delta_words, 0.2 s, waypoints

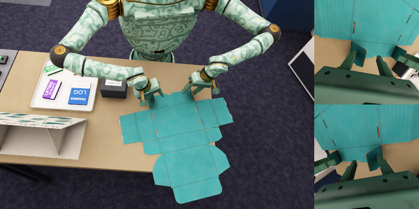R 50 919 522, 43 90 8, -88 44 -21, 60. L 217 919 560, -41 91 -10, -88 -42 -20, 60. Base. Camera 1745, 6 88 46, 100 -6 0

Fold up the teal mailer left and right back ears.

R left 27 up 29 near 13 tipnear 1 tipleft 4 L right 31 up 30 near 1 tipaway 1 tipright 4 B500500500
